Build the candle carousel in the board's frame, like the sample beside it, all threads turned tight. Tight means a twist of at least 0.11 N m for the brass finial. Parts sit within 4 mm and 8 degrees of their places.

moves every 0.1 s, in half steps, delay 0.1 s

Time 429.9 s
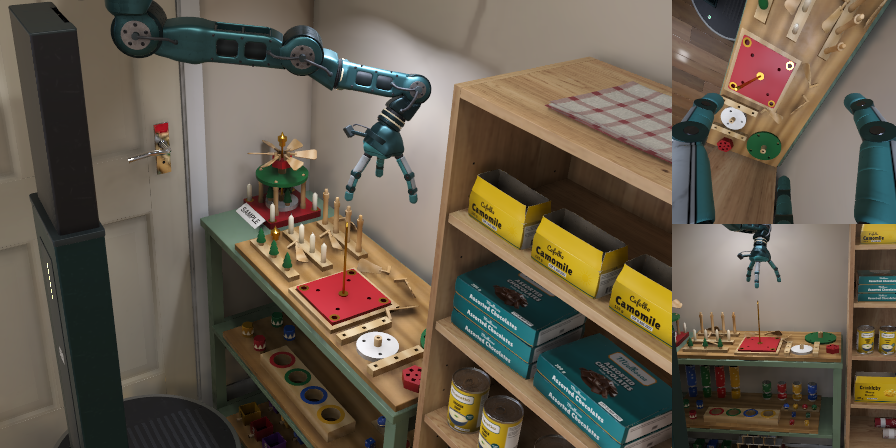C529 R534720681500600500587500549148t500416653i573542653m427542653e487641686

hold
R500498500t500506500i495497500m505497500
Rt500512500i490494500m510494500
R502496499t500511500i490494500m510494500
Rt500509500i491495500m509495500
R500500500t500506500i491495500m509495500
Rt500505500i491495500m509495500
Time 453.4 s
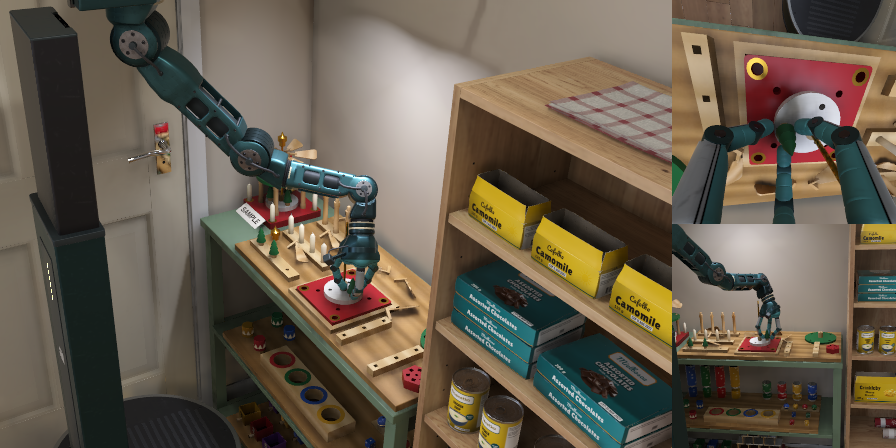C529 R520777662492599510488489599030t500477652i520512652m479512652e460698678

R502482499
R503466496
R504456495
R502456492
R503458476503502501500
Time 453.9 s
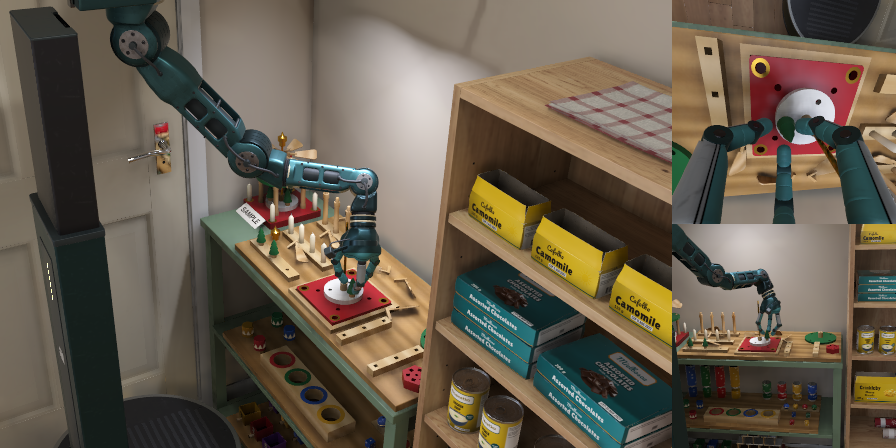C529 R521771662492599510488489599032t500475653i521512652m479512653e459699678

R497464461506504499500t500499500i501501500m499501500
R460482467512506498500
R413504486520506498500
R387514514517496498500
R382514539512482496500
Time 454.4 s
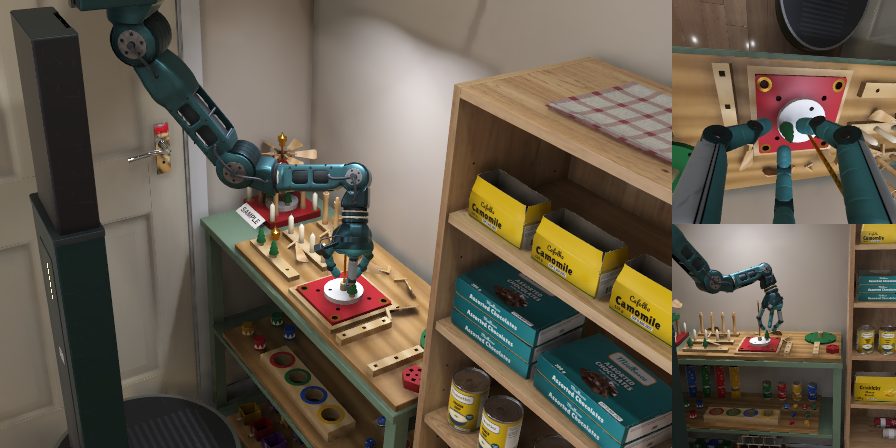C529 R513765656494598519492481598034t500475653i522513652m478513653e450706673

R397510570503462496500
R416506593493446495500
R436504608485436494500
R445502616485434492500
R450502618486438491500
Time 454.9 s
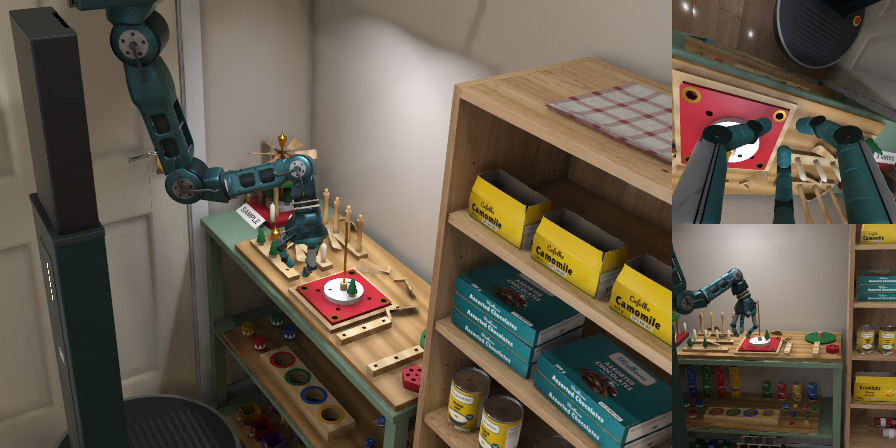C529 R488767674491598515457483589034t500474653i522513652m478513653e421719681

R450502618488446491500
R450506618492452489500
R451510615494456489500
R457514594498464492500
R471520568501472493500
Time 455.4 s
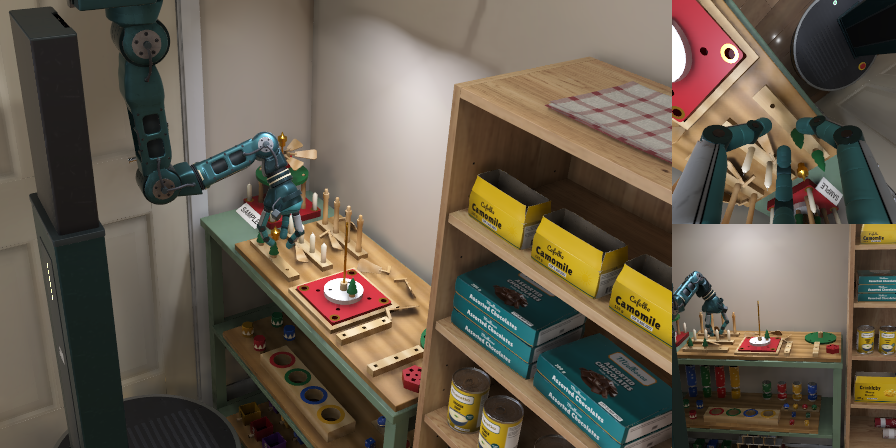C529 R474768704497600500419497559034t500474653i522513652m478513653e405721683

R486516537503482496500
R494508515
hold
hold
R502528499
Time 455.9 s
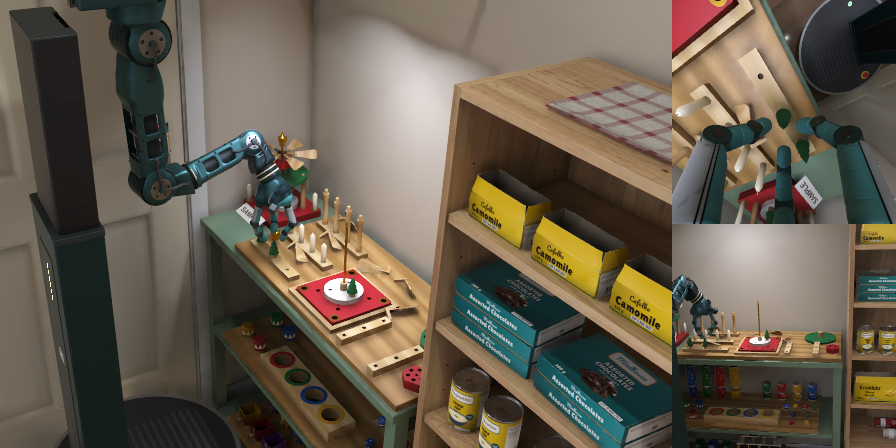C529 R470771713500600500411500546034t500474653i522513652m478513653e402721682

R501556497
R499558498
R500542500
R500522500
R500508500
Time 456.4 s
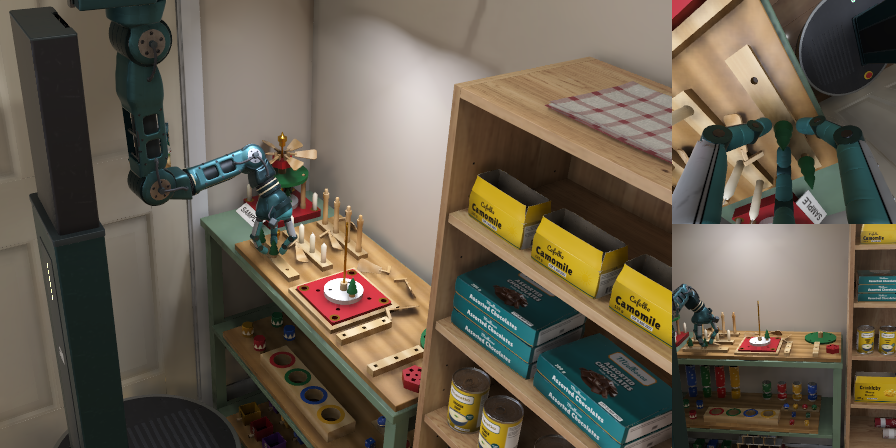C529 R470782713500600500411500546034t500474653i522513652m478513653e402721681

hold
Rt500503500i498499500m503498500
Rt500505500i496498500m505497500
Rt500505500
Rt500505500i496498500m505497500
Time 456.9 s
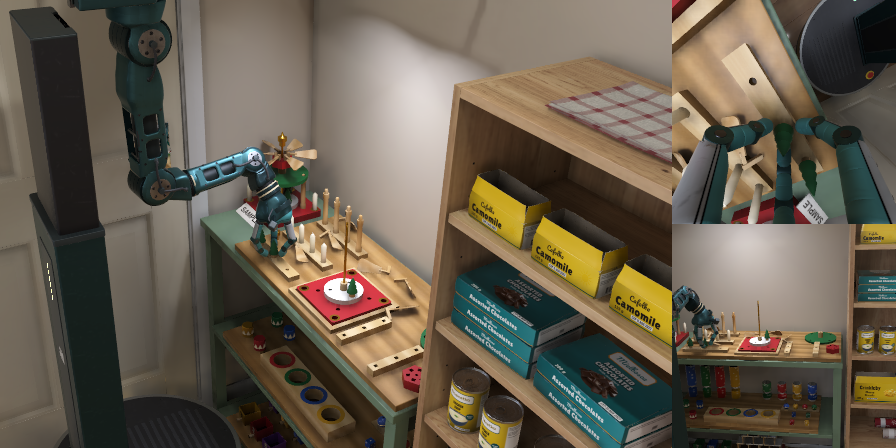C529 R470783713500600500411500546030t500477653i521512652m480512653e402721681

Rt500505500i496498500m505497500
Rt500505500i496498500m505497500
Rt500505500i496498500m505497500
Rt500500499i496497500m500500499
Rt500504498i496498498m505497497
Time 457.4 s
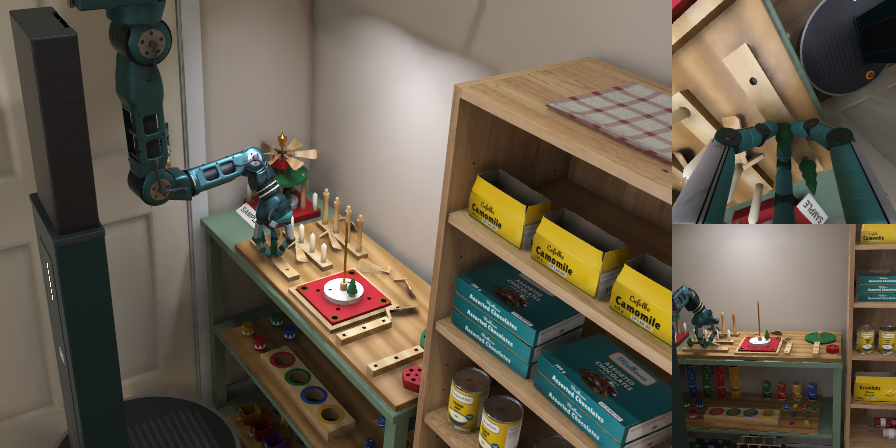C529 R470782713500600500411500546018t500483653i516509653m485509654e402721681

Rt500507496i492496495m510494494
Rt500508497m510494495
hold
Rt500508497i493496497m508495496
Rt500509496i492495496m509494495
Ri491495496m510494495
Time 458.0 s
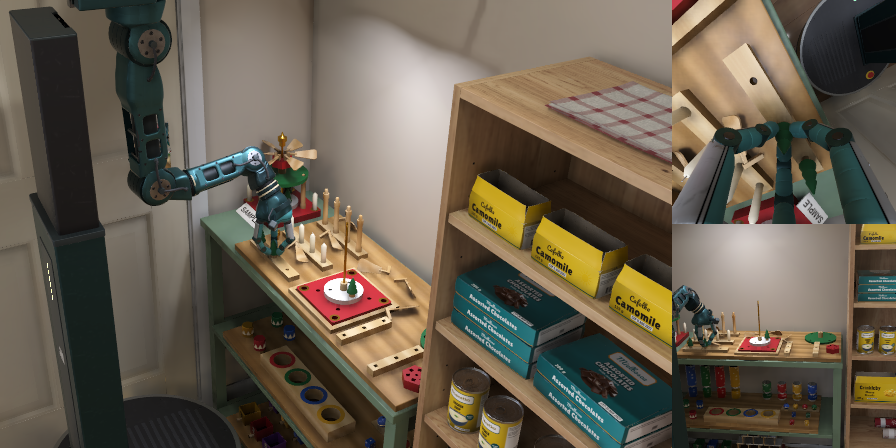C529 R470782713500600500411500546015t500484652i514508651m487507652e402721681

R499500498
R499490498i491494495
R501476497498500501500i490494495
R518462490498498501500t500505498i493496497m506496498
R540458478497496504500
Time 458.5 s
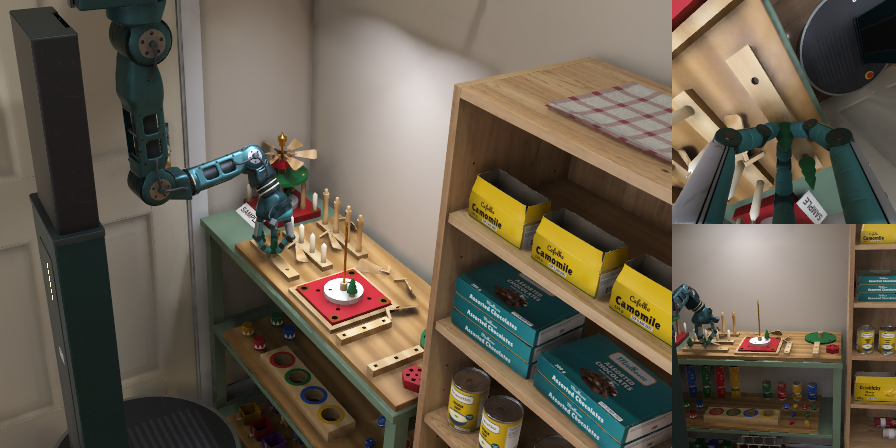C529 R470780713500600500411500546014t500485652i515508652m488507652e402721681

R574466460493492508500i493495496m506496497
R600478446491488512500
R614486443486486512500
R615490444483484511500t500506497i491494495m508495496
R601492452482486510500t500507496i490493494m509495495
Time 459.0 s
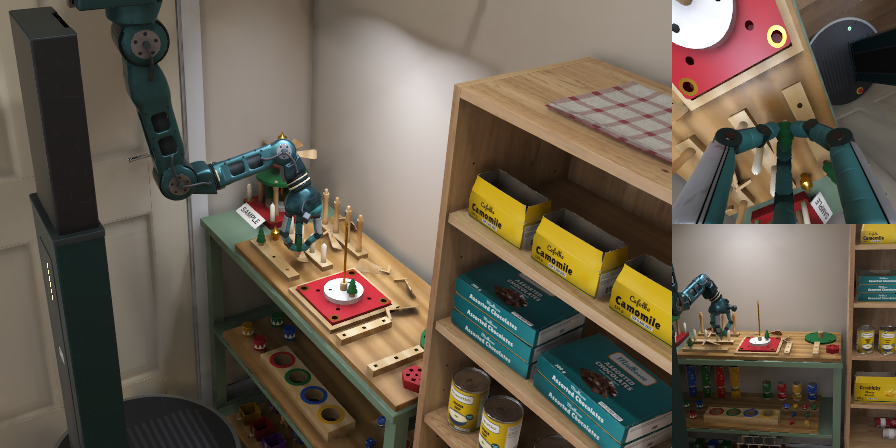C529 R490773702492599493408496539014t500485652i515509652m488507652e417719688

R584494457483488507500
R569496460487492500500t500507497i490493495
R561498458494498497500i490494495
R553500451501506493500
R545500444508514489500t500505498i493495496m506497497
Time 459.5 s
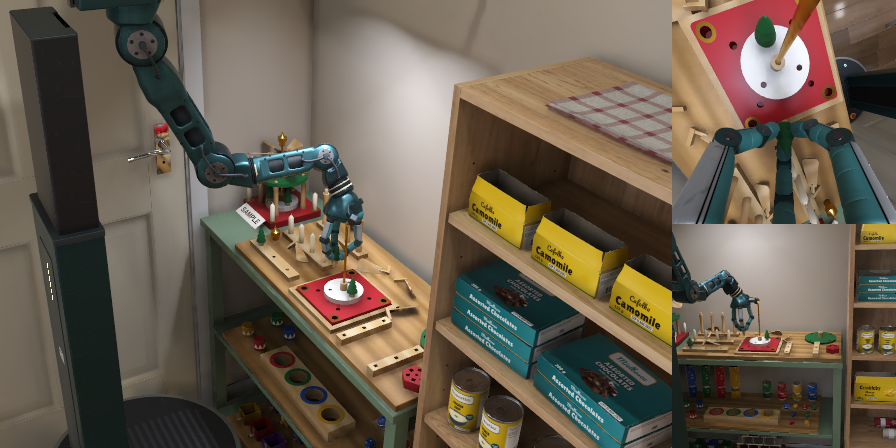C529 R512771690488597481405495532014t500485652i515508652m488507652e438713691

R529504448509514488500i493495496
R513506461509510491500
R503506476504506495500i493495496
R500504487
R497502495499500498500
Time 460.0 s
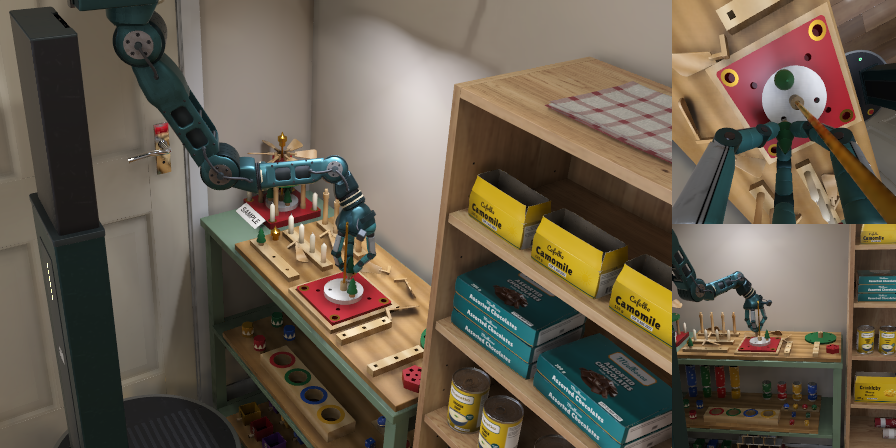C529 R519772679494599488409499541014t500485652i515508652m487507652e441711686

hold
hold
hold
hold
R502502504
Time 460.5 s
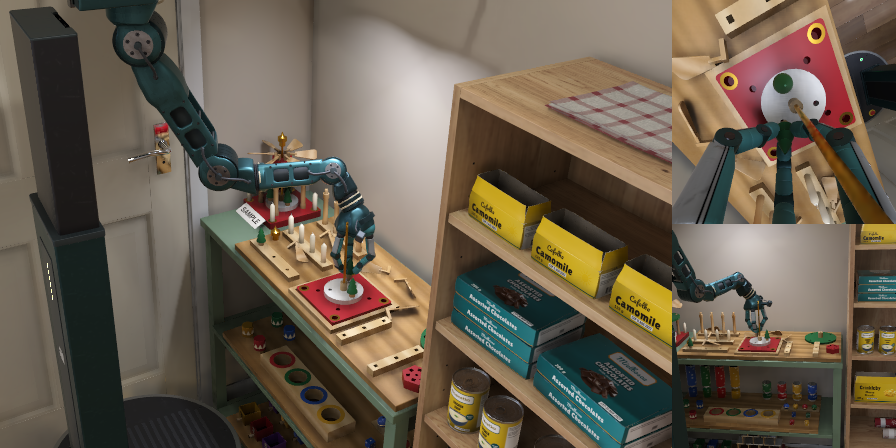C529 R519773678495599488409500541014t500485652i515508652m487507652e440712686

R503504505
R502506504
R501506502
R501514502
R500520500
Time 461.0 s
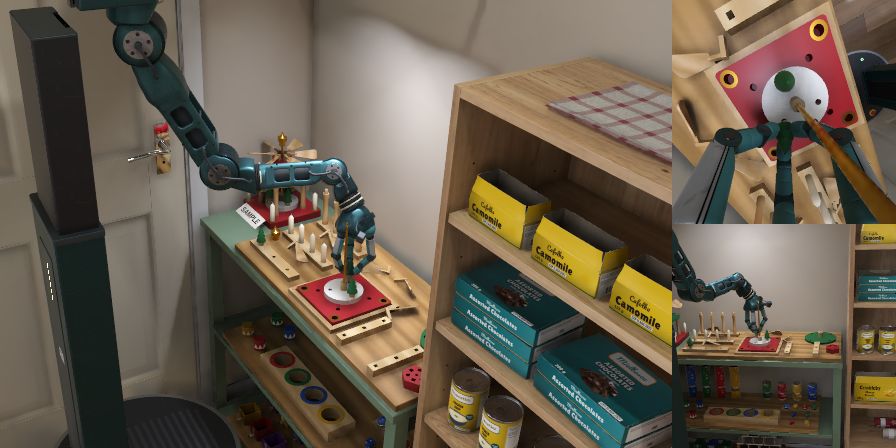C529 R519774679495599487409500541014t500485652i515508652m487507652e441712686

R500518500
R500508500502500499500
R500502500
hold
hold
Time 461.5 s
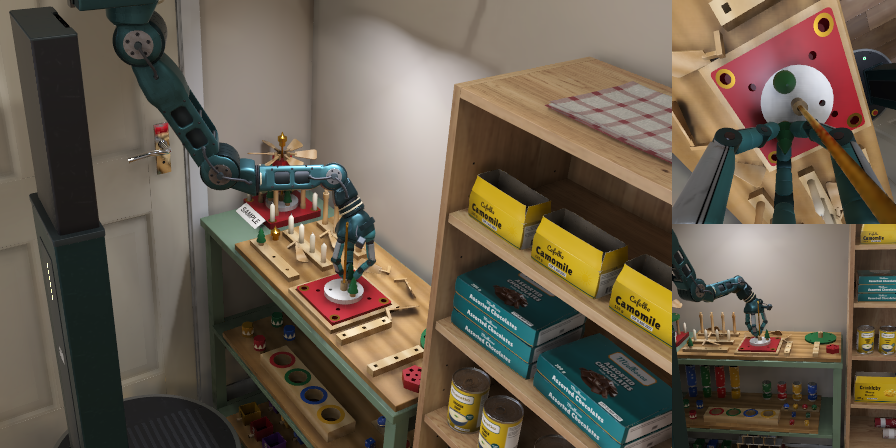C529 R519777679495599488409500541014t500485652i515508652m487507652e441712686

R502500499500508500500
R505500497500516500500
R505500497500514500500
R504500498500510500500i493494496m507497497
hold
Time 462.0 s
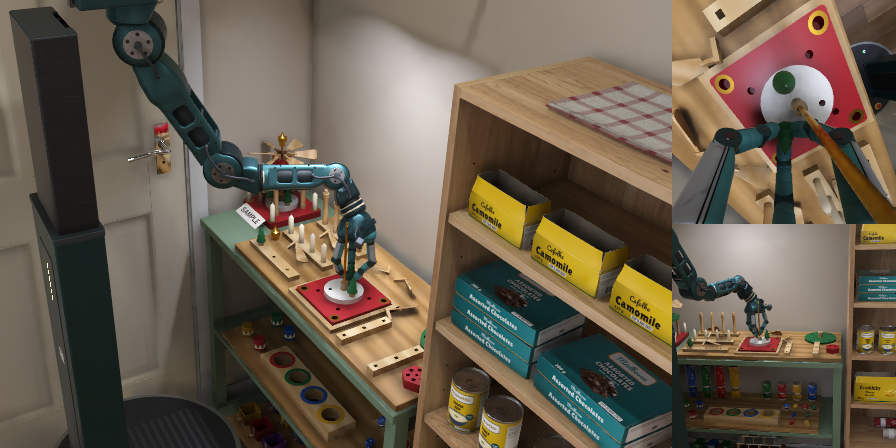C529 R520777679494599489412500548014t500485652i515508651m487507652e443710686

Ri492494496m507497497
Ri492494496m507497497
Ri492494496m507497497
Ri493494496m507497496
Ri493495496m507497496
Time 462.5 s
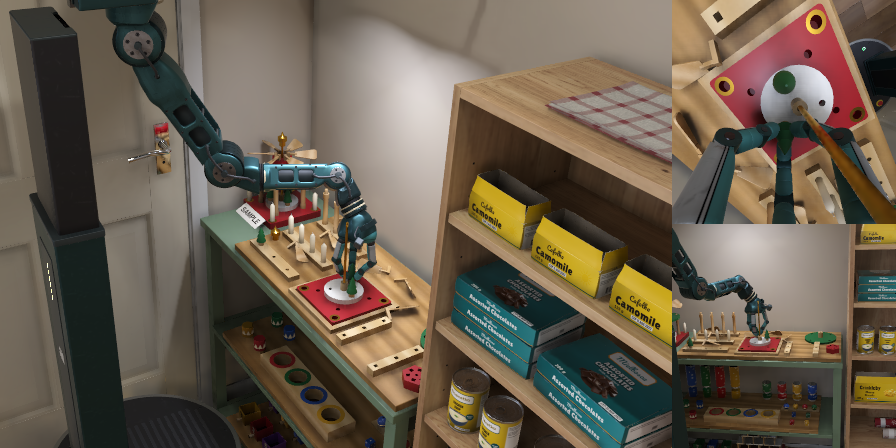C529 R520777679494599489413500550014t500485652i514508651m487507652e443710686

Ri493494496m507497497
Ri492494496m507498497
Rt500503499i494496497m505498498
Rt500501499i498499499m502499499
Rt500499500i501500500m500500499
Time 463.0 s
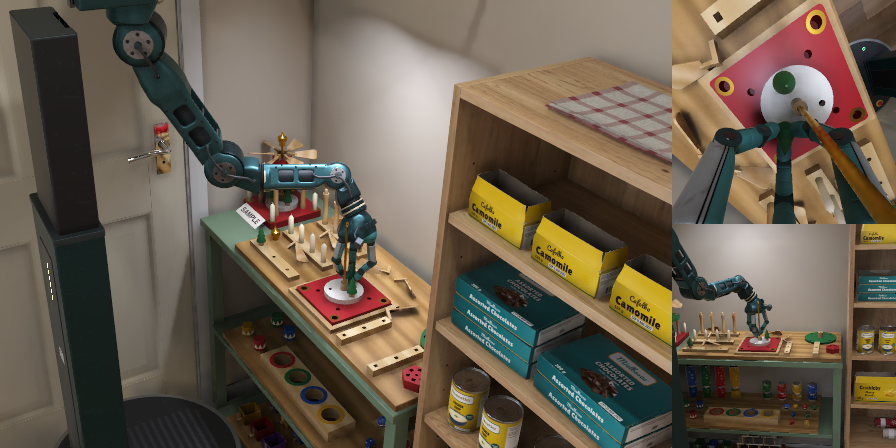C529 R520777679494599489413500549015t500485652i515508651m487507652e443710686

Rt500499500i501501500m499501500
Rt500498500i501501500m498501500
Rt500498500i502501500m498501500
Rt500494500i505503500m494503500
Rt500494500i506503500m494504500
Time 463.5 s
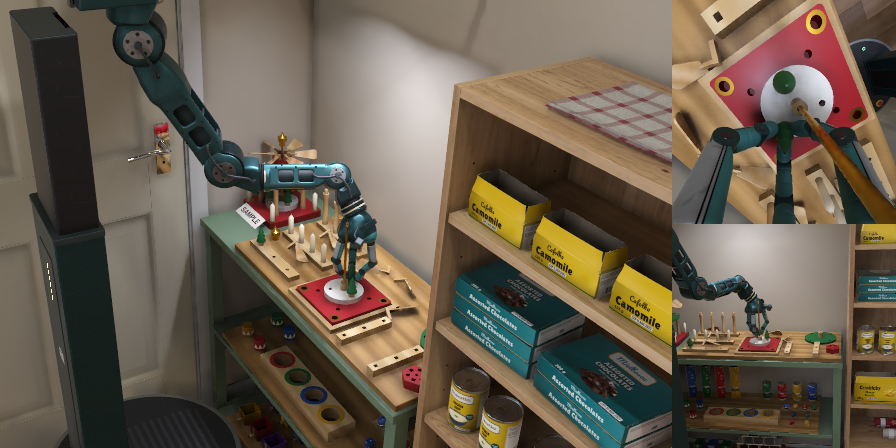C529 R520777679494599489413500549019t500482652i517510652m485509652e443710686

Rt500495500
Rt500497500i501501500
R501498502
R502482504
R503464505
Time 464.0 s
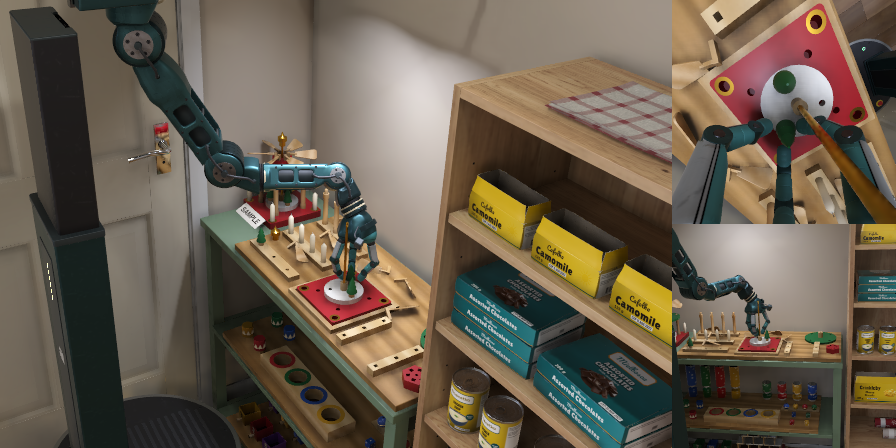C529 R520777679494599489413500549032t500475652i522512652m479512652e443710686

R503456505i500500501
R503456510
R505458529499492503500
R499462553499482503500m499501500
R463480570502462504500
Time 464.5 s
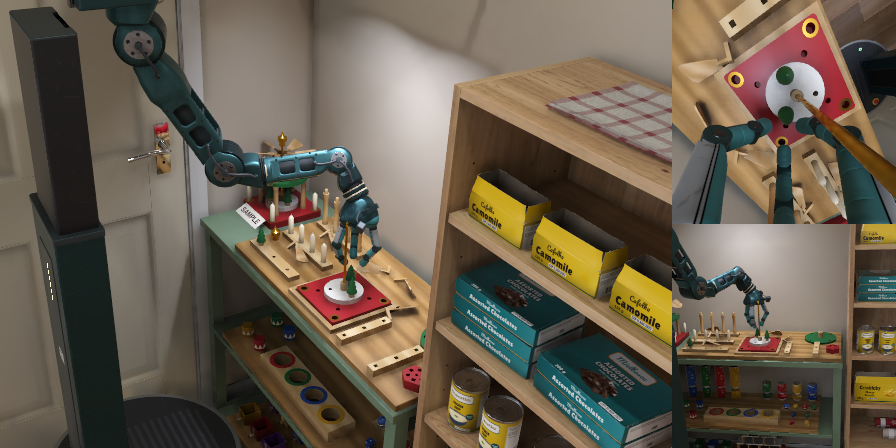C529 R521766682494599489412500548033t500475652i522512653m479512652e444710687

R421500577503446505500
R396512577505444504500
R390512573507450501500
R390510571511460499500
R393510572512468498500
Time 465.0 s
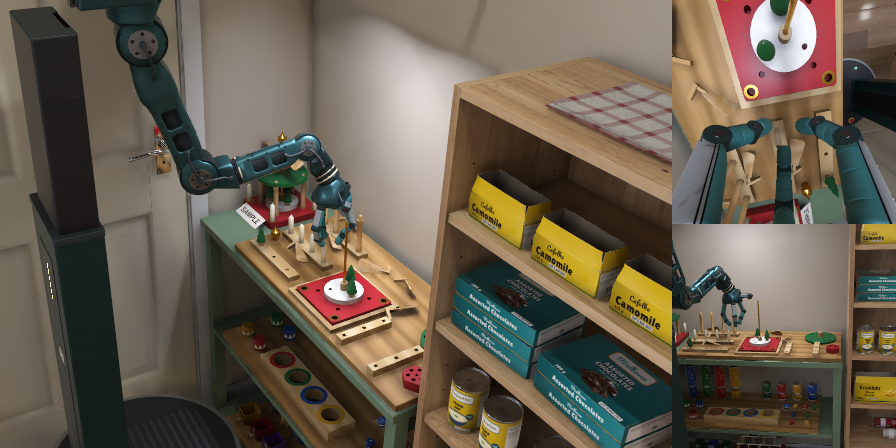C529 R502765701496599489400497508033t500475652i522512653m478513652e424718689

R394510573512470498500
R393510572511468499500
R393510572509466500500
R400510568507466501500
R420516555505470502500
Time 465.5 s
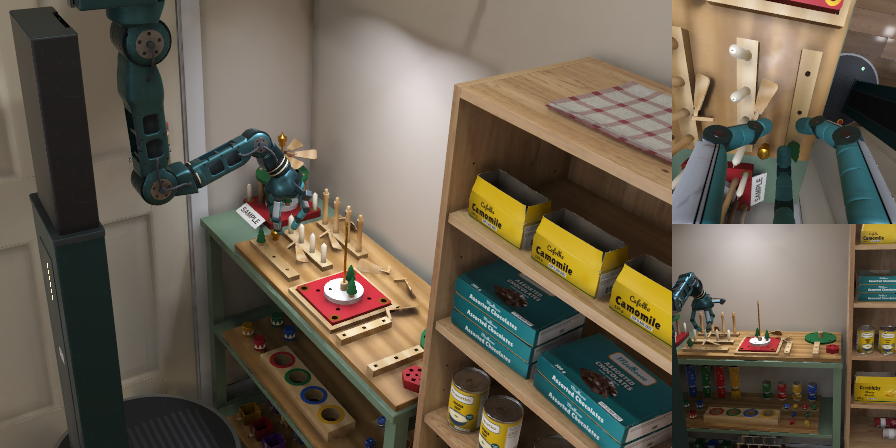C529 R474768719501600497402500478033t500475652i522512653m478513652e402721681

R445520537504478503500
R472516520
R490506507501496502500
R501502502
hold
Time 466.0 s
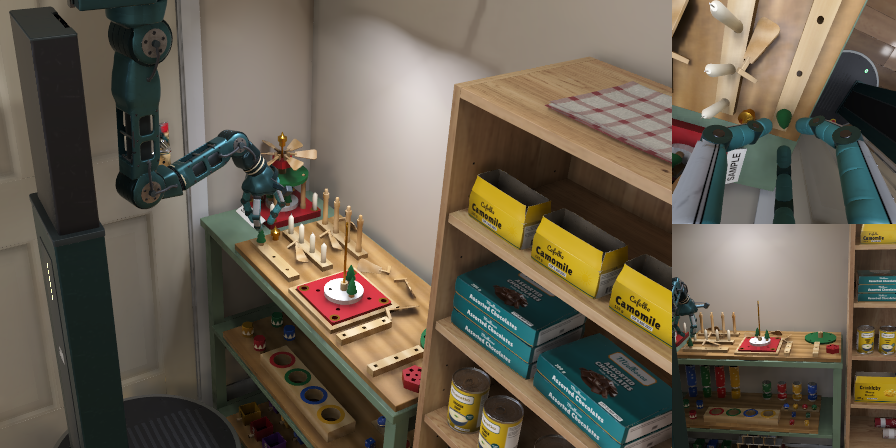C529 R461771728500600499407500462033t500475652i522512653m478513652e396721676

R500504500
R500530500
R500556500501500502500
R500558500
R500542500
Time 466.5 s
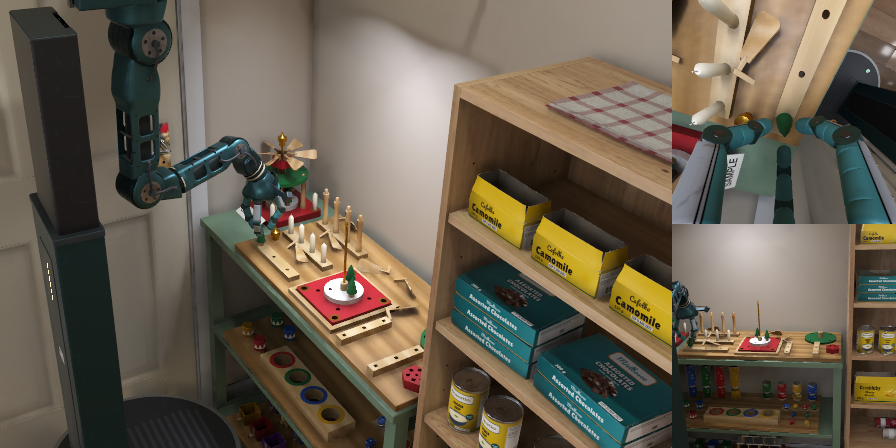C529 R461777728500600500408500462033t500475652i522512653m478513652e396721676

R500522500
hold
hold
Rt500502500i497498500m502499500
Rt500504500i495497500m504498500
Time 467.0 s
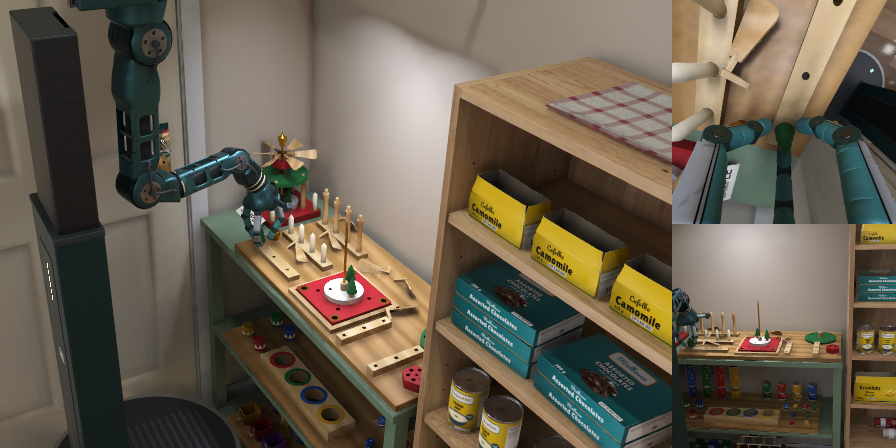C529 R461783728499600500408500462033t500475652i521512653m478513652e396721676

Rt500504500
Rt500504500i495497499m504498500
Rt500504500i495497500m504498500
Rt500504500m504498500
Rt500504500i500500501m504498500
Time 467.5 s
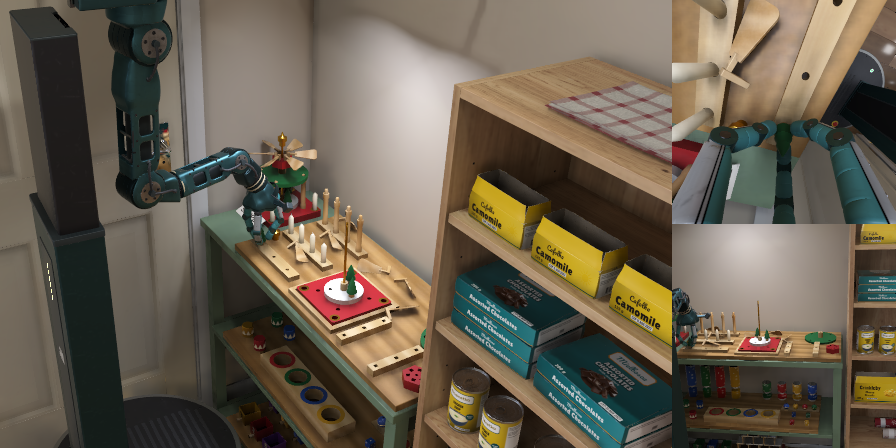C529 R461782728500600500408500462020t500481652i515509653m483510652e396721676

R500502500t500499500i501500499m504498500
Rt500501499i497498498m501499499
Rt500504498i492495496m505497497
Rt500508497i488493495m508495496
Rt500507497i491495496m507496496
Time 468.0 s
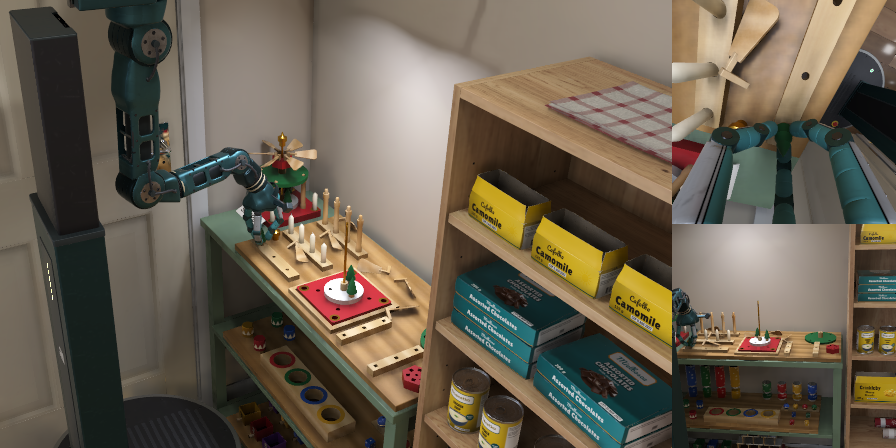C529 R461783728500600500408500462017t500483652i514508652m486508652e396721676

Rt500506498m507496497
Ri491494496
Rt500507497m507496496
Ri490494495m508495496
Rt500508496i489493494m509495495
R500498500i489493494
R500488500i489493494
R502474499500504500500i489493494
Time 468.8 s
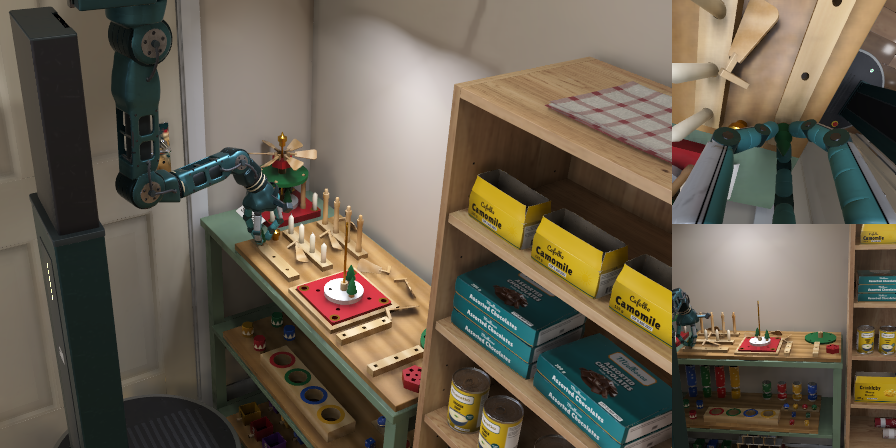C529 R461782728500600500408500462015t500484652i513508652m486508651e396721676

R510466490502516499500
R519464476504534498500i491494495
R534474450504554498500
R551484427505570497500
R562494412505578497500
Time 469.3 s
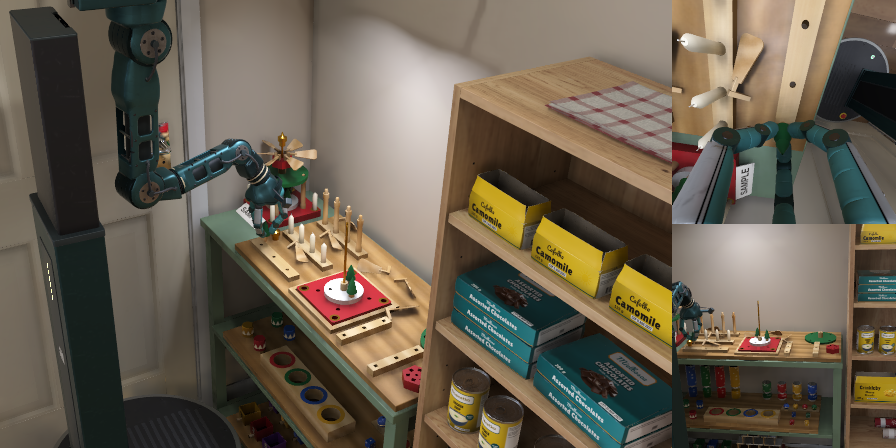C529 R465775722501600502401501484014t500484652i512507652m487508651e396721677

R564496408503580496500
R566496407503580496500
R566496407503580496500
R566496407503580496500i492494496m508494496
R566494407503580496500i492494496m508494496
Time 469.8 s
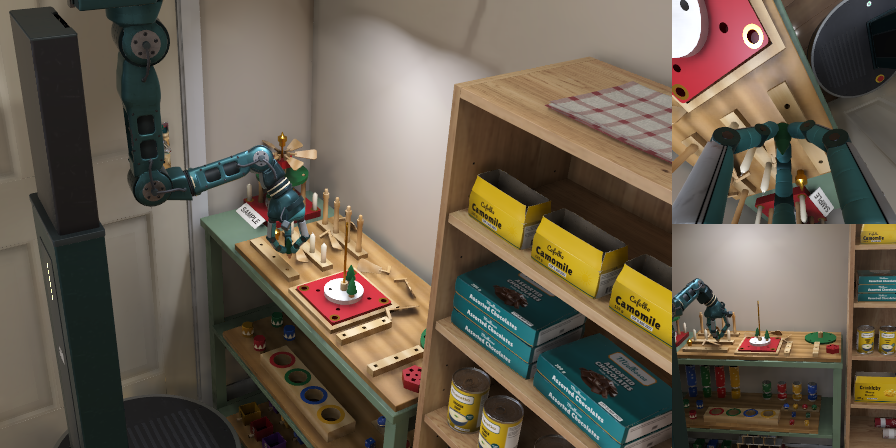C529 R482774699506600505415502553014t500484652i512507652m487508651e402721682

R565494410503580496500t500508496i492494495m508494495
R563494414503578496500i491493495m508494496
R558496423504574498500i491493495m508494496
R552498433504566498500t500508497i492493495m508494496
R540500456501548497500i492493495m508493495
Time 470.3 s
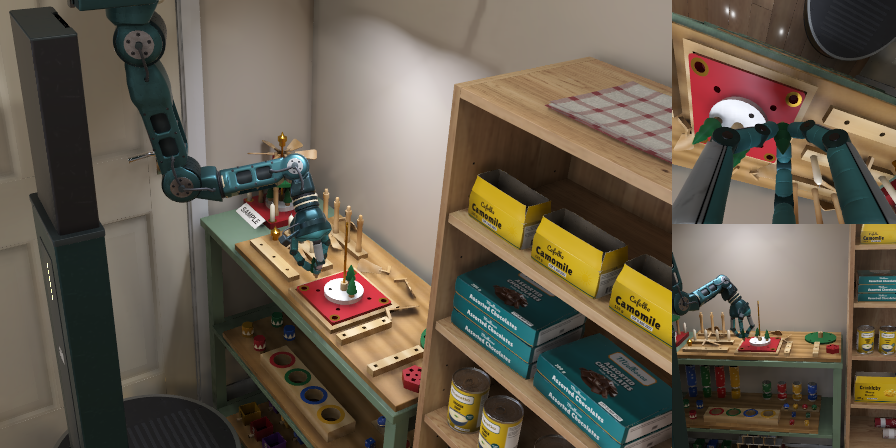C529 R498772677511599503470501595014t500484652i512507652m487508651e421719684

R527502474499530498500i492493495m508493495
R517502489500518500500i492493495m508493495
R512502496500510500500i492493496m507493496
Rt500509496i492493496m507493496
R503502501i492493496m507493496
